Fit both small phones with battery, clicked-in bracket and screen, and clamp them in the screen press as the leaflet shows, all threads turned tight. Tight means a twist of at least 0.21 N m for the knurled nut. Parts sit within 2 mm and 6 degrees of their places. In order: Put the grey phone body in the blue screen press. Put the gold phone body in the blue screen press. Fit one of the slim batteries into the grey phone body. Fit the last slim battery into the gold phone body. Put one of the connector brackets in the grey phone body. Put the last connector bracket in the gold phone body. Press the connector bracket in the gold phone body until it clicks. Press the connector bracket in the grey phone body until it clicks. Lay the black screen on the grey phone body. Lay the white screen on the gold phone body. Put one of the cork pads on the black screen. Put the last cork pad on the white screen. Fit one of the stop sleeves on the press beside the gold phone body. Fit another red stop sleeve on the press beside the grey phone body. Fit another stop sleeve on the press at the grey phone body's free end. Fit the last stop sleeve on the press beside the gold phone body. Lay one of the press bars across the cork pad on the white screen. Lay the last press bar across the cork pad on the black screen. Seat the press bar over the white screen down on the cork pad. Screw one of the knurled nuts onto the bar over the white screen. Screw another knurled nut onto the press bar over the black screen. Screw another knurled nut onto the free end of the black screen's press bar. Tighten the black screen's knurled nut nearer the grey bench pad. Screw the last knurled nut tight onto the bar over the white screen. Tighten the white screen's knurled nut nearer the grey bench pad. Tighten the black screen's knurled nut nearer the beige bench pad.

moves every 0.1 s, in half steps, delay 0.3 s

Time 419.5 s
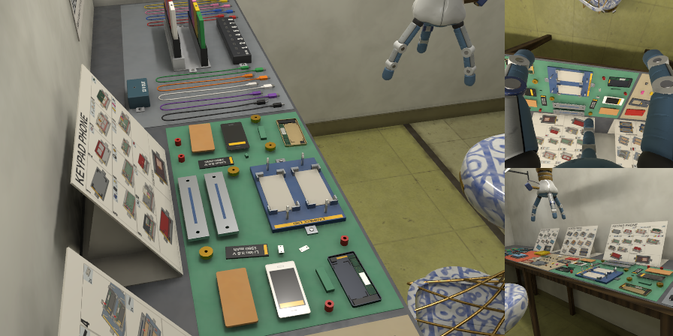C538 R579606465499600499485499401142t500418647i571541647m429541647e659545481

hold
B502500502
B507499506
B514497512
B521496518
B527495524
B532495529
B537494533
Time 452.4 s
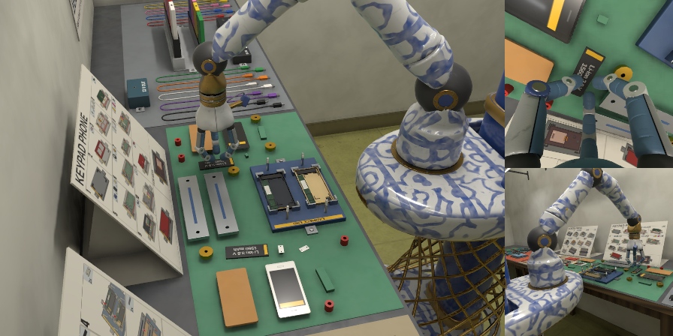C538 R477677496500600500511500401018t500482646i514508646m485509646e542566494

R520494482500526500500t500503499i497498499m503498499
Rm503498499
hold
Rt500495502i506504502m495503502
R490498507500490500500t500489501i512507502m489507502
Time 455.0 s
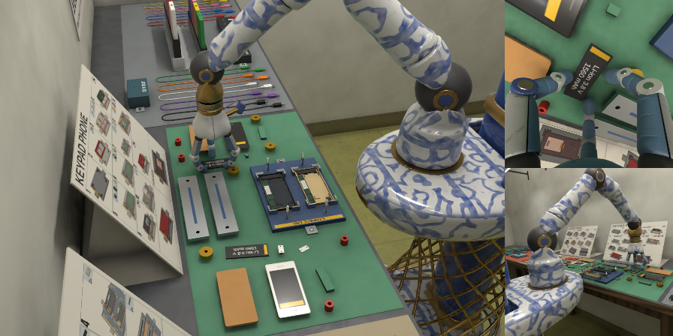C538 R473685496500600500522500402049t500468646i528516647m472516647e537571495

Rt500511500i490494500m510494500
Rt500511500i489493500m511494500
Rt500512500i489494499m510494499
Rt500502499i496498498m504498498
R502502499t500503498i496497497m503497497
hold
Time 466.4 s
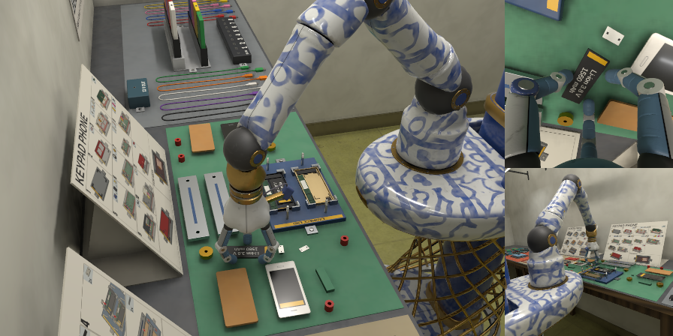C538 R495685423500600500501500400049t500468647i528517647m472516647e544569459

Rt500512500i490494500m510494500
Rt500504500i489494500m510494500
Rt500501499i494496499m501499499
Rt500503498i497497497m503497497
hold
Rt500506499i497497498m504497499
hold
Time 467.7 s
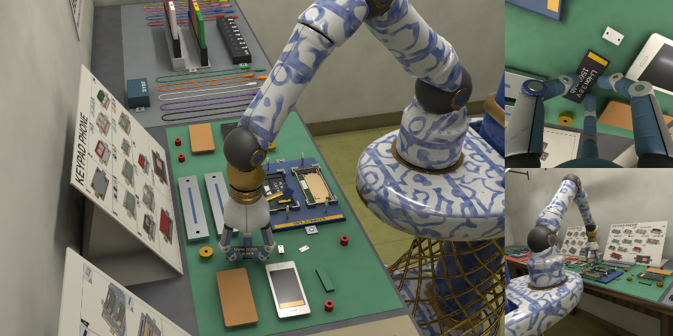C538 R495685423500600500501500400027t500477647i517512645m483512646e545569459

R501476502500502500500
R504462507500506500500
R517452522500516500500
R529446541500530500500
R544454560500546500500
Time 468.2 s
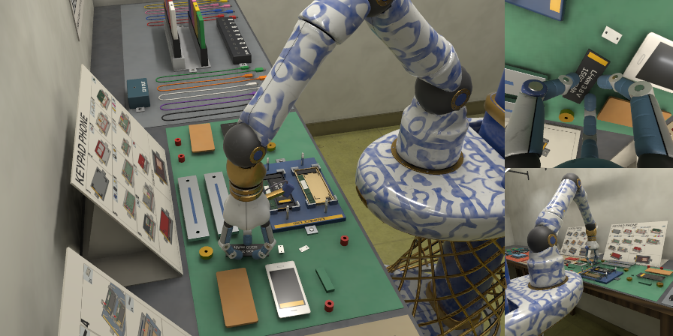C538 R495681423500600500500500400027t500477647i517512645m483512646e547566461

R555470576502560499500
R562486584502566499500
R564496587501568497500
R564498587501566497500
R563500588502568499500
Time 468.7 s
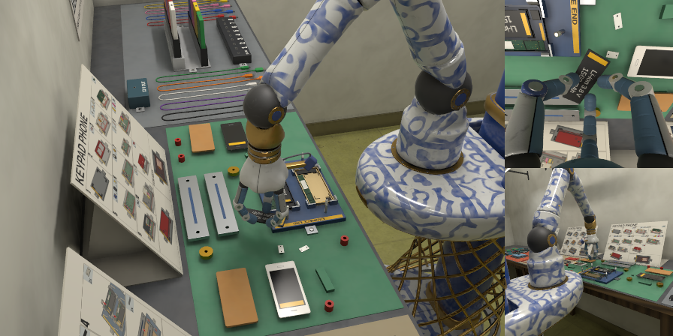C538 R506670438499600500460499408027t500477647i517512645m483512646e563554470

R564500587502568499500
R562504584502564499500
R552514571502556499500
R540526553502542499500
R524532532502526499500
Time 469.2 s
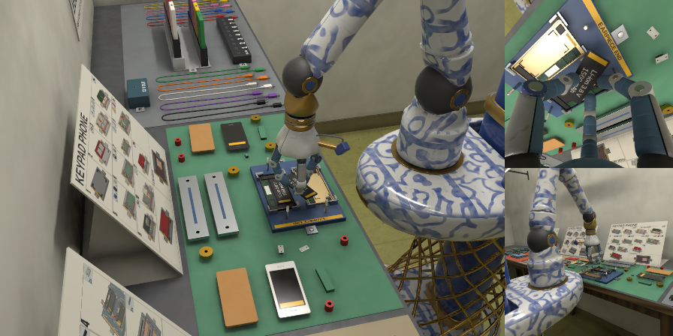C538 R524670462499600499413499451027t500477647i517512645m483512646e578547479

R511530517502512499500
R502518506
R501506502
R500500500500500500500
hold
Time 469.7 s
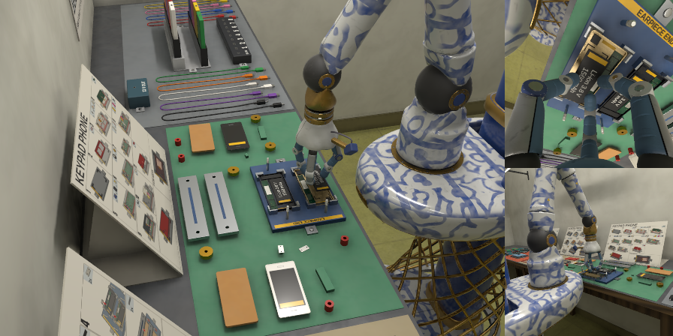C538 R531677473500600500403500477027t500477647i517512645m483512646e577548480

R500500500
R502502499
R501504497
R499510498
R500514500
R501514502
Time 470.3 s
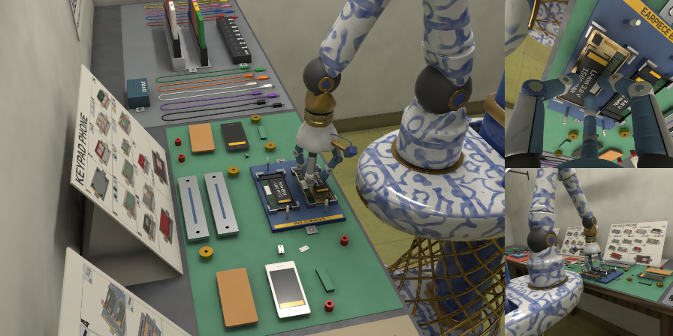C538 R531678473500600500403500477027t500477647i517512645m483512646e576548480

R500510500
R500506500
hold
hold
Ri499497499
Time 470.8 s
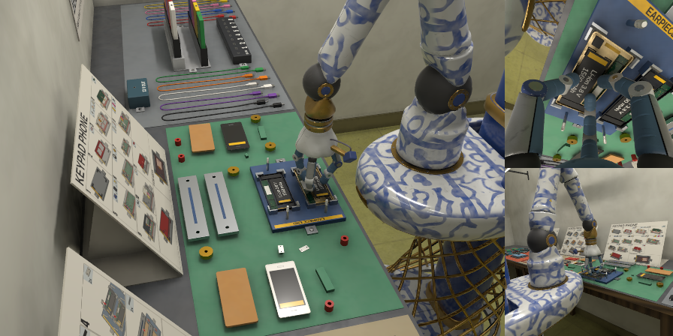C538 R531681473500600500403500477027t500477647i517512645m483512646e573549478

Rt500503499i501498500m500498500
Rt500500499i504500500m497500500
Rt500497500i506501501m495501501
Rm494501501
Rt500497500m494501501
R500500500t500497500m494501501
R500498500
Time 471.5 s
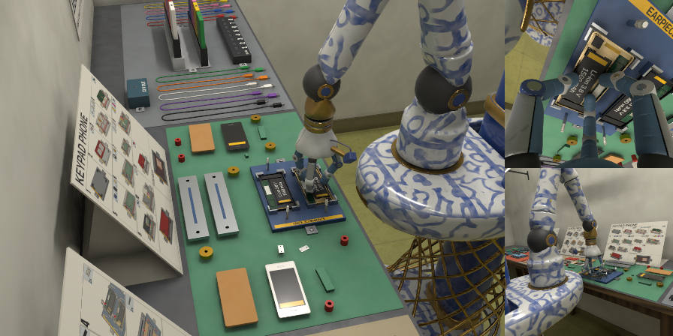C538 R531681473500600500403500477032t500476646i521513646m481512646e573549478

R500494500m496501501
R500488500t500498501m499501501
R500482500t500500501m502500500
R500486500t500501500
hold
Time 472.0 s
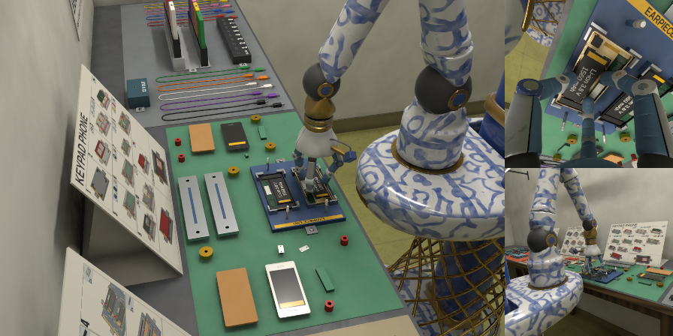C538 R531680473500600500403500477038t500473646i522513646m475513647e574548479

hold
R498482497500492500500t500503500i498499500m503499500
R495466489500480500500t500505500i496498500m504498500
R492464477500460500500t500505500m504498500
R485470467499438498500t500505500i496498500m504497500
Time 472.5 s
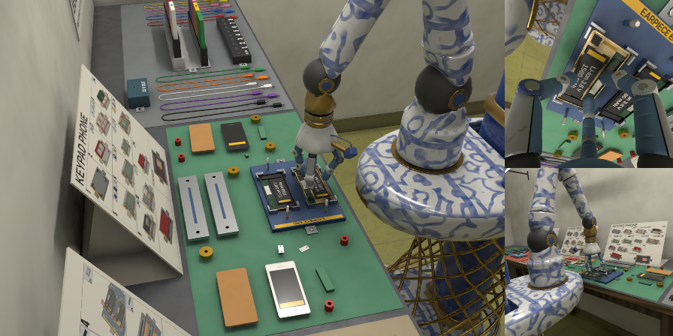C538 R531677472500600500403500475035t500475647i522513646m478513647e577547480

R483482459499424498500t500504500i496498500m504497500
R482490454500416500500t500506498i493496497m508495497
R481496453500412500500t500501500i499499500m502499500
R481498453499412498500i500500501
R481500453497412499500
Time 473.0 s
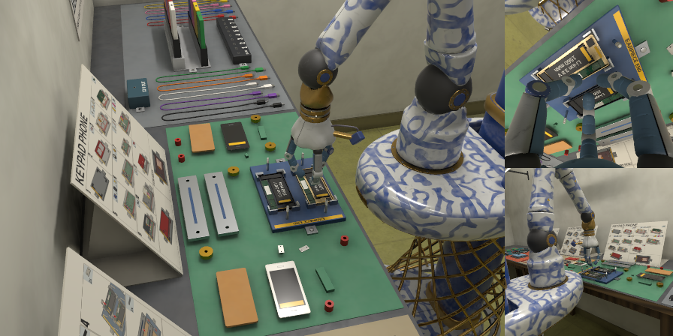C538 R528670464500600500429500430022t500482647i517510646m483509647e580547480

R481500453498412501500
R483500452500412500500
R483500452500412500500
R481500453497412499500
R481500453497412499500
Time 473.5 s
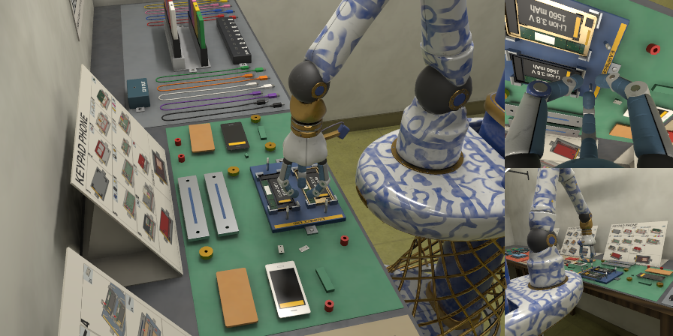C538 R522669449500600501515500401020t500482647i516509647m485509647e573549476

R481500453498412501500
R481500453498412501500
R482504454500412500500
R482510454500414500500
R484518460498426501500e467520483
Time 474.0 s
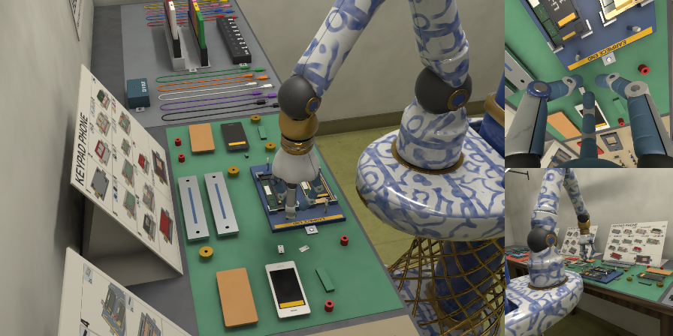C538 R517670436500600500584500446020t500482647i516509647m485509647e565552473

R486526468497438499500
R493530478498460501500
R497530488498480501500
R499518496
R498506501500498500500
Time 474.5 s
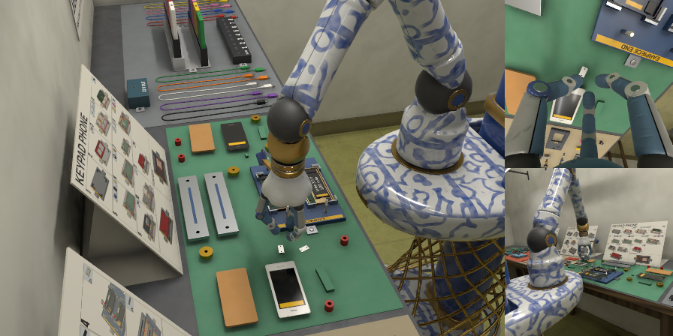C538 R513675426500600500600500507020t500482647i516509647m485509647e555558469

hold
hold
R501508502
R502516503
R502520503
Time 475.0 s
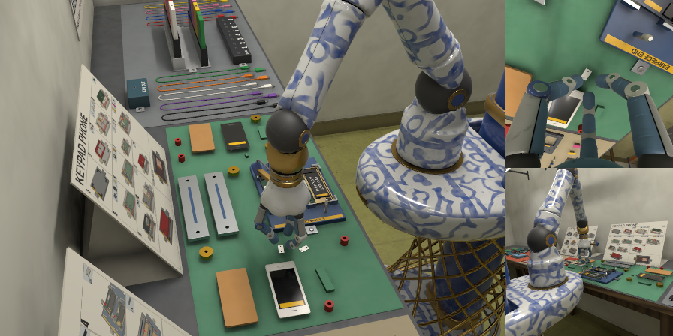C538 R513678426500600500599500511020t500482647i516509647m485509647e554559468

R501518502
R500514500
R500510500
R500506500
hold
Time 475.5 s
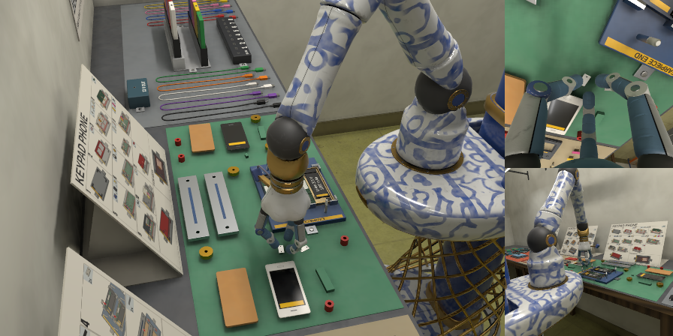C538 R513683426500600500599500510020t500482647i516509647m485509647e551561467

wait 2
Rt500505500i495497500m504498500
hold
Rt500505500i495497500m505497500
Rt500505500i495497500m505497500
Rt500505500i495497500m505497500
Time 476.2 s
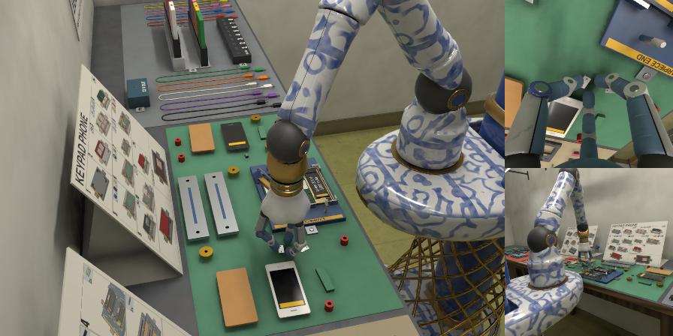C538 R513683426500600500599500510014t500486647i513508647m487508647e551561467

Rt500505500i495497500m505497500
Rt500505500i495497499m501499499
Rt500501499i497498498m503498498
Rt500502498i495496497m505497497
hold
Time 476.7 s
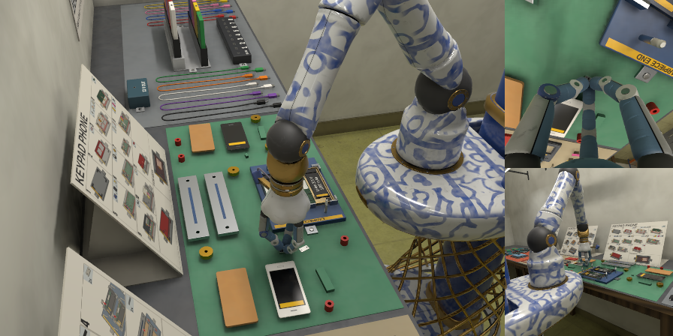C538 R513683426500600500599500510002t500492647i508505648m492505648e551561467

hold
hold
R500498500
hold
R500494500
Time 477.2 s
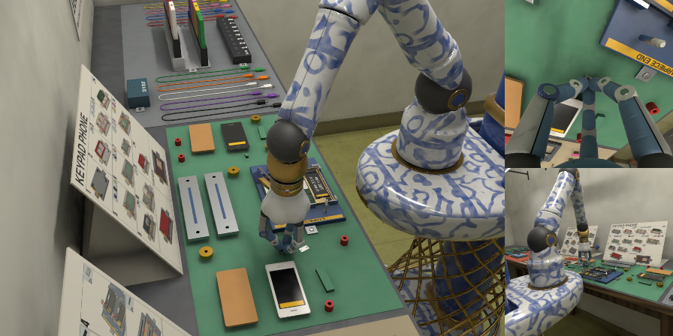C538 R513683426500600500599500510002t500491647i506504647m492505647e551561467

R498490501
R499476506
R500462514
R496456538500496500500
R491460566500492500500
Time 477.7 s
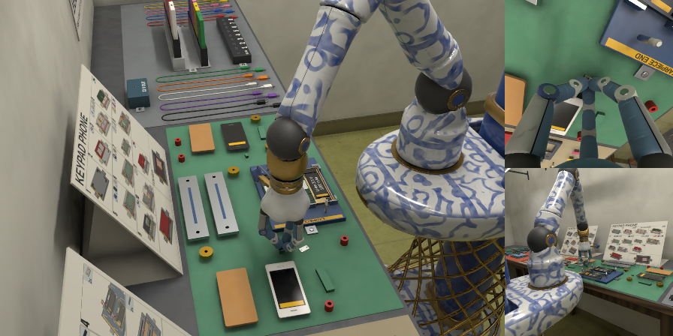C538 R513680426500600500599500510002t500490647i506504647m492504647e552560468

R490474590500490500500
R489490603500488500500
R489504596499488498500
R491516578501490497500
R494526549502494499500
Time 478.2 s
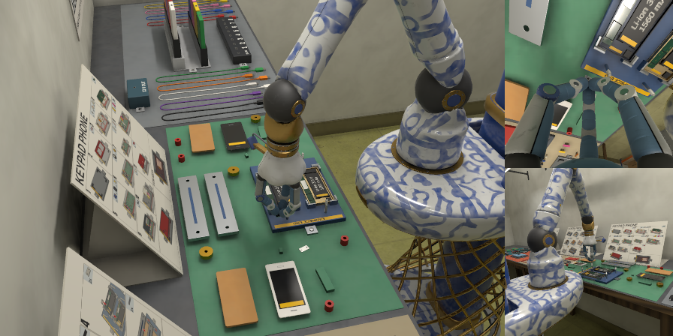C538 R511672446499600499598501518002t500490647i506504647m492504647e560554480

R496528524
R500518507
hold
hold
R500500500
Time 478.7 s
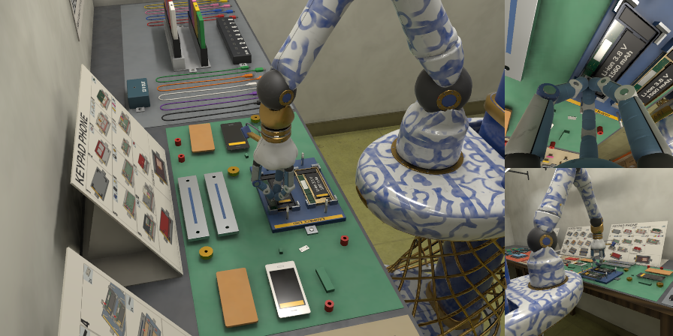C538 R509678458500600499597500523002t500490647i506504647m492504647e557555484

hold
R501502502500498500500
R501504502
R501508502500498500500
R500510500
R500508500
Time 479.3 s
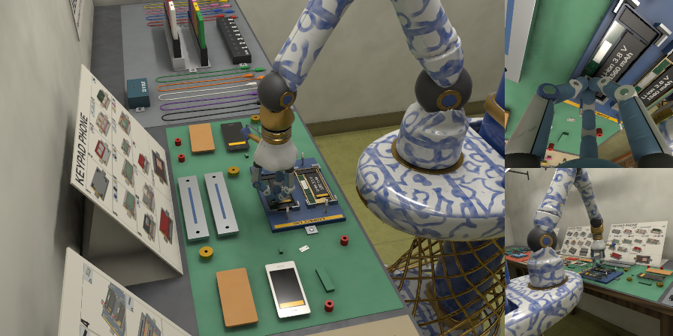C538 R509678458500600500597500524002t500490647i506504647m492504647e557555484

R500506500
hold
hold
R500500500
hold
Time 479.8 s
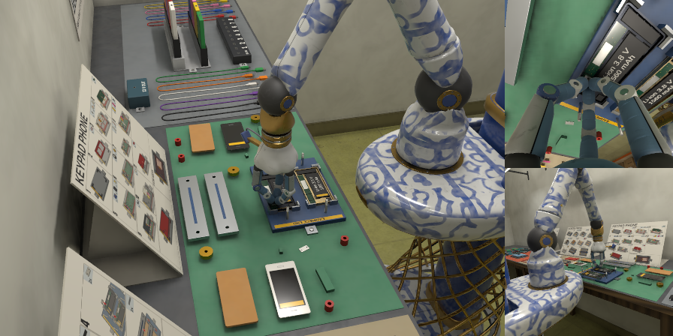C538 R509680458500600500597500524002t500490647i506504647m492504647e556556484

Rm504498498
Rt500502499i499499498m502499498
R500498500t500498499i503501499m498501499
Rt500496500i505503500m496503500
Rt500496500i505503500
hold
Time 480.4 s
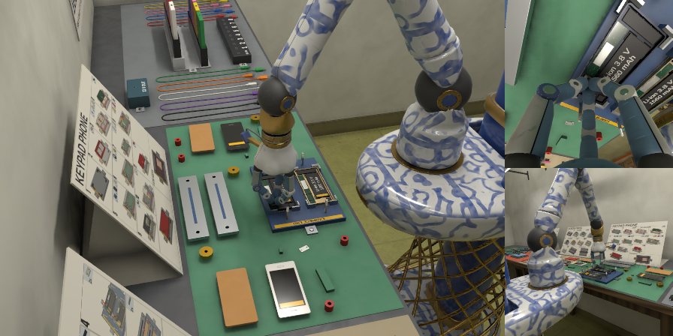C538 R509681458500600500597500524002t500490647i507504647m492504646e555556484

Ri502501500
R500498500m499500500
R500494500
R500492500
R500490500
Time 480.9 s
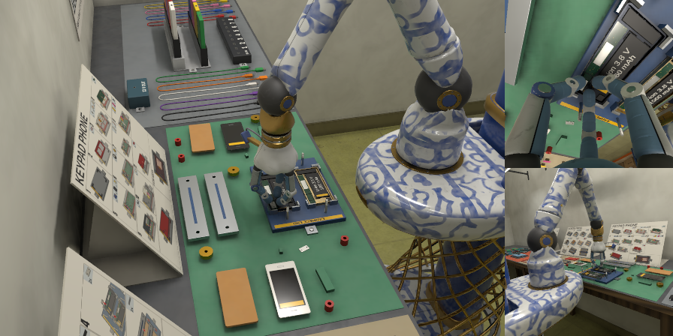C538 R509680458500600500597500524012t500486647i512507646m488507647e556556484

R500484500
R500480500
R501488502
hold
hold
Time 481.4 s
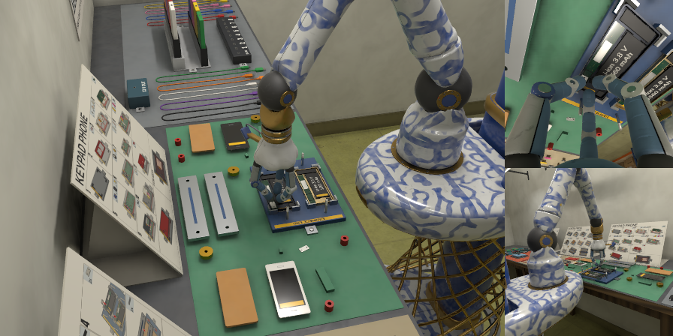C538 R510676458500600500597500524012t500486647i512507646m488507647e558554485

R500498500
R500496500t500497500i503501500m498502500
R503484493500508500500t500496500i504502500m497502500
R508470483500520500500m497502500
R517472465500540500500
R524482446500560500500
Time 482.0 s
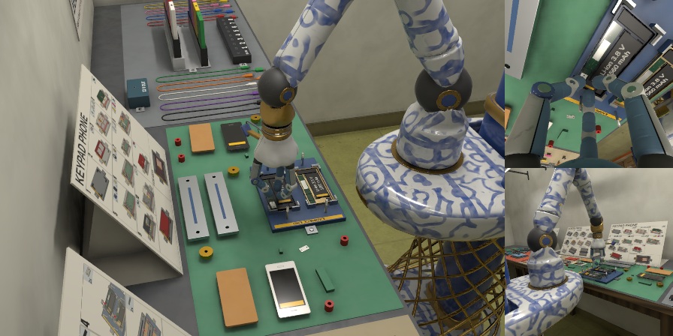C538 R510675458500600500597500523015t500485647i513508646m487508647e560554484

R532492431502576499500
R536498424502584499500
R535504422500588500500
R534512425500586500500
R530524437500572500500
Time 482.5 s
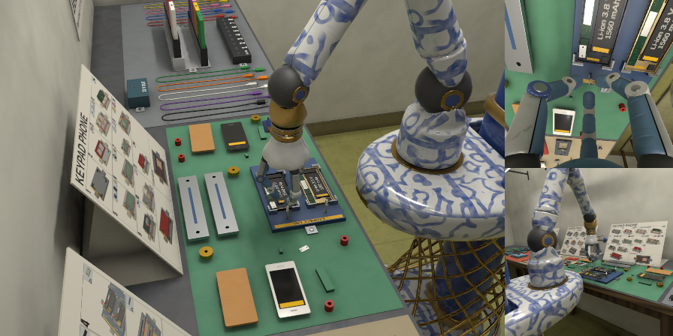C538 R516670445500600500596500471020t500482647i516509646m485509647e565552477

R521536452498554501500
R513538472498534501500
R507532488500514500500
R502518496500504500500
hold
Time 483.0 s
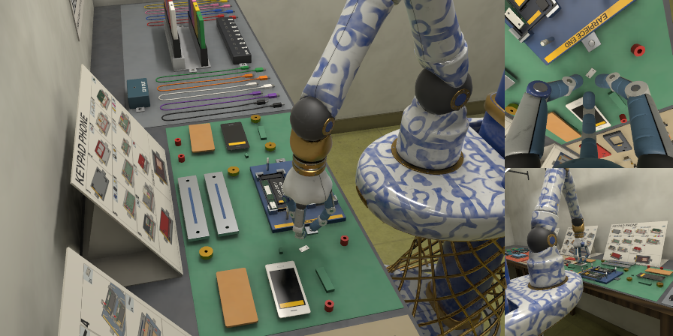C538 R524677427500600500558500419020t500482647i516509647m485509647e563555466

hold
hold
hold
R501508502500502500500
R503516501
R502520499
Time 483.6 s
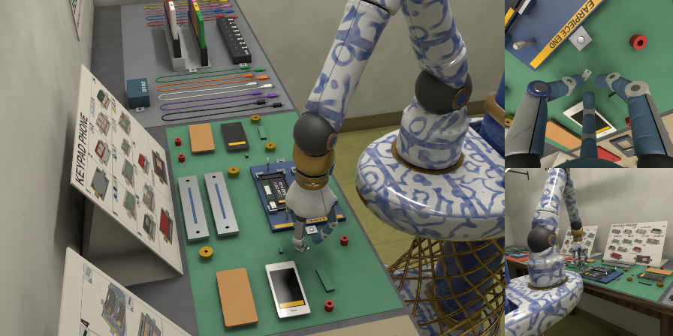C538 R524680427500600500555500417020t500482647i516509647m485509647e561556465

R500518500
R500514500
R500510500
hold
hold
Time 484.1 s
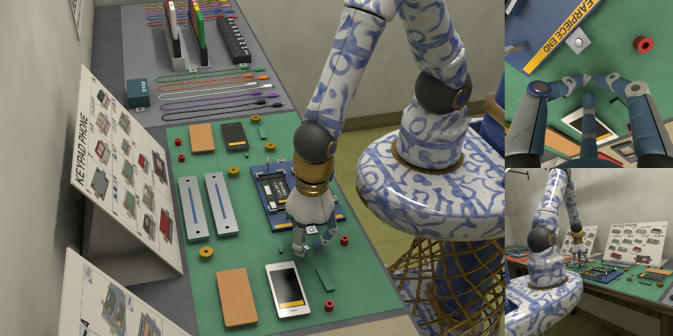C538 R525685426500600500554500416020t500482647i516509647m485509647e559558463

hold
Rt500505500i496498500m504497500
hold
Rt500505500i496498500m505497500
Rt500505500i496497500m505497500
Rt500505500i496497500m505497500
Rt500505500i496497500m505497500
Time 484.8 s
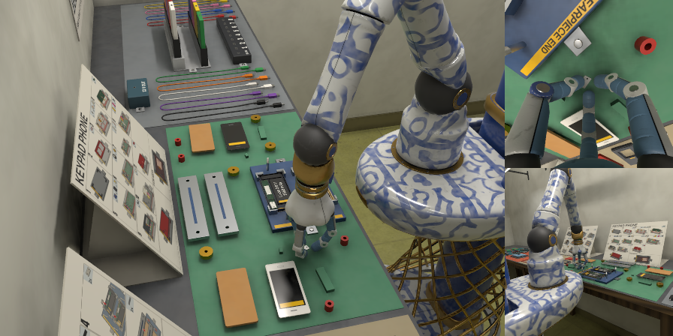C538 R525685426500600500554500416013t500486647i513508647m488507647e558558462

Rt500505500i495497500m505497500
Rt500500499i495498500m501499499
Rt500503498i496498498m505497497
Rt500504498i496498497
Rm505497497
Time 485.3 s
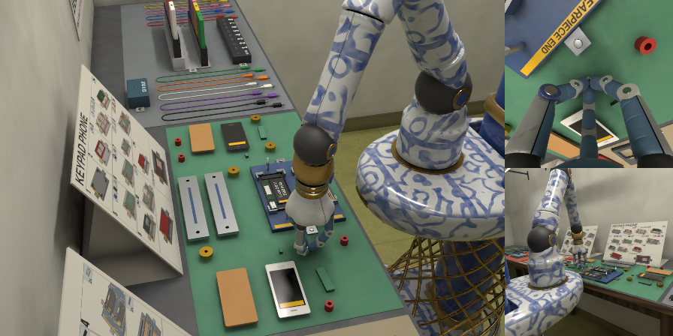C538 R525685426500600500554500416002t500491648i509505648m492505648e559558462

hold
hold
Rt500503498i498499498m504497497
Rt500498499i502501499m499500499
Rt500493499i506504499m493503499
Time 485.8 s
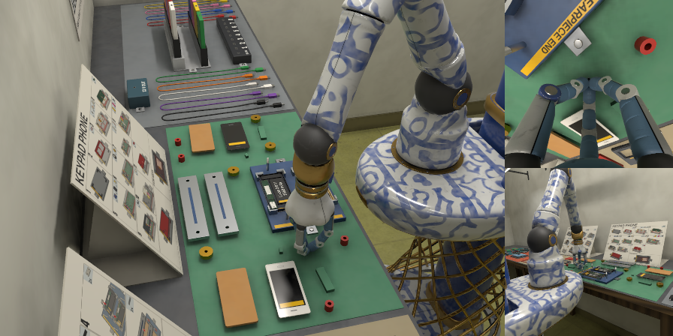C538 R525685426500600500554500416002t500491647i508504647m493505647e559558462

Rt500491500i508504501m492504500
Ri506504501
hold
Rm498501500
hold
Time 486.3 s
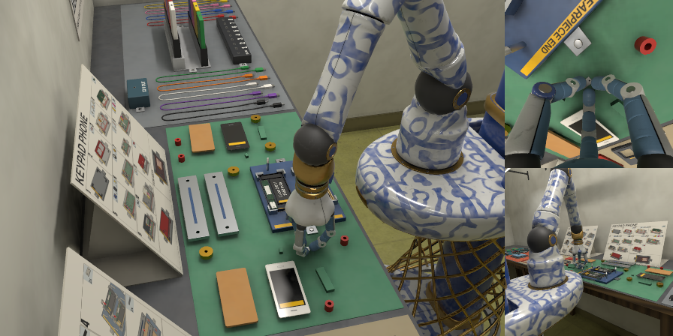C538 R525685426500600500554500416015t500484647i513508646m487508646e558558462

hold
R500498500
R500492500
R500486500
R500482500
R500480500
R500484500
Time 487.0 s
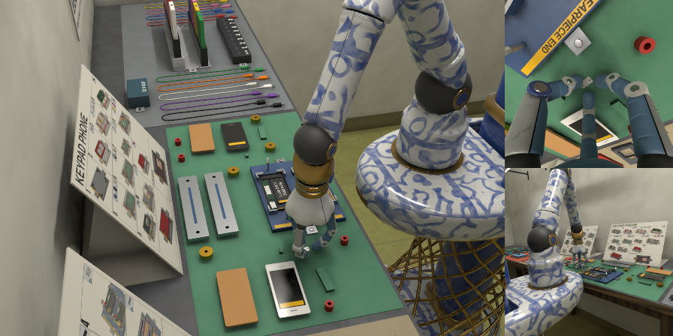C538 R525684426500600500554500416020t500482647i515509647m484509647e559557463

R500488500
hold
hold
hold
R499498498500520500500
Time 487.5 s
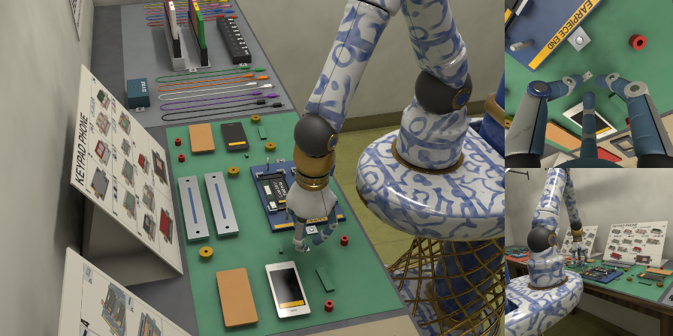C538 R525680426500600500554500416020t500482647i515509647m484509647e562556465

R498498497500540500500
R498498497500542500500
R498500497500534500500
R499500498500520500500
hold
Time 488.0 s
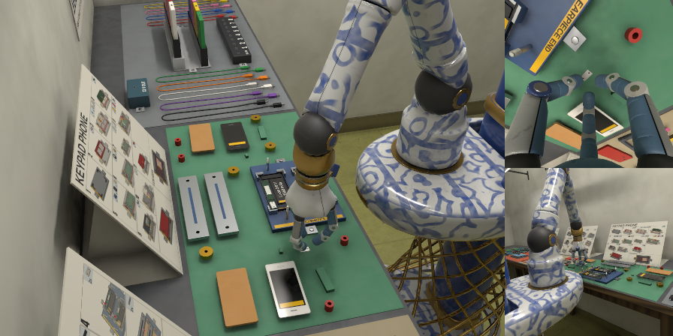C538 R524680426500600500537500407020t500482647i515509647m484509647e562556463

hold
R500508500500500500500
R502516499500502500500
R503520501
R501520502
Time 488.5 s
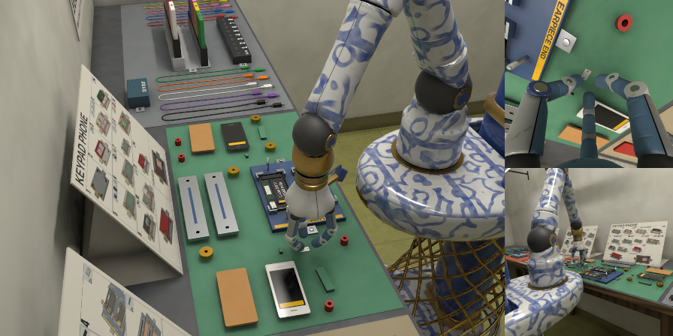C538 R524680426500600500525500403020t500482647i515509647m484509647e562556463

R500516500
R500510500
hold
hold
R500500500
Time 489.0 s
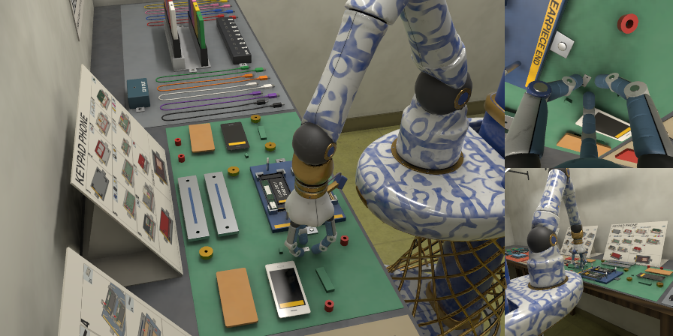C538 R524685426500600500525500403020t500482647i515509647m484509647e559558461

hold
Rt500503500i497498500m502498500
Rt500506500i495497500m504497500
Rm504497500
Rt500506500i495497500m505498500
Rt500506500i495497500m505498500
Rt500506500i495497500m505498500
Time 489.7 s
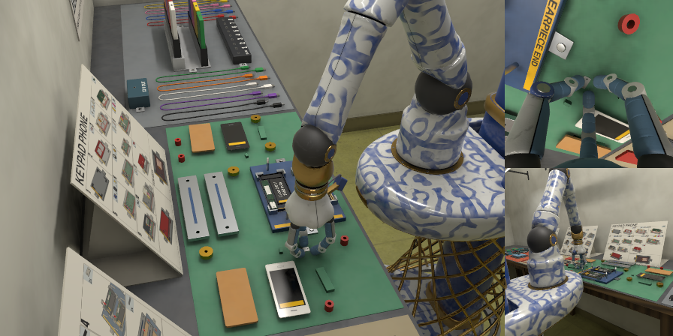C538 R524685426500600500525500403012t500487647i511507647m487507647e559558460

Rt500506500i495497500m505497500
Rt500502498i497498498m503498498
Rt500503497i496497497m504497497
Rm503497497
hold
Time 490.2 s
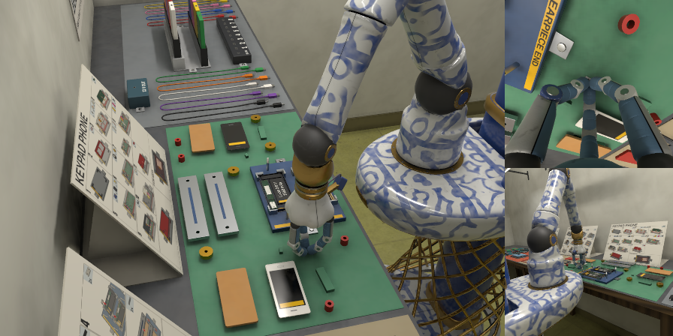C538 R524685426500600500525500403002t500492648i507505648m492506648e560558461

hold
Rt500503499i497498498m501498499
Rt500498499i501501498m497500499
Rt500493500i506503499m493503500
Rt500491500i508504500m492504501
Ri507504501
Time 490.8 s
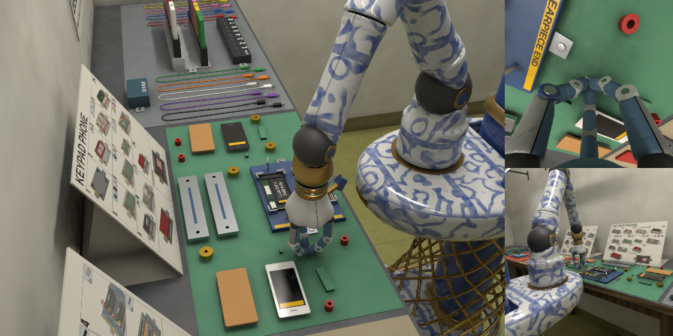C538 R524685426500600500525500403002t500491647i508505647m493505646e559558460

Rt500497500
hold
hold
hold
R500496500
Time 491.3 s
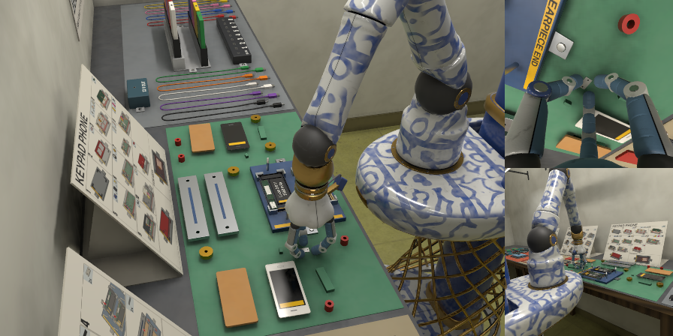C538 R524685426500600500525500403020t500482647i515509647m485509647e559558460

R500492500
R500486500
R500482500
R500482500
R500484500
R500488500
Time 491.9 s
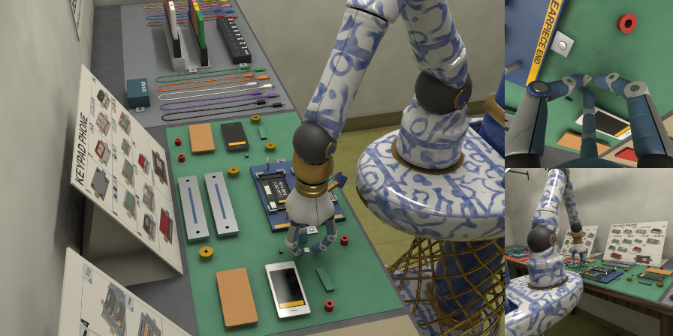C538 R524683426500600500525500403020t500482647i515509647m485509647e561557462

R500492500
hold
hold
hold
R499508498500512500500
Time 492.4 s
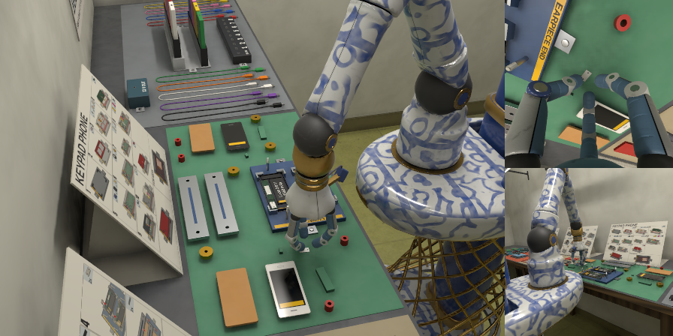C538 R524680425500600500525500403020t500482647i515509647m485509647e562556463

R498518497500522500500
R499520498500516500500
R500518500
R500514500
R500512500
hold
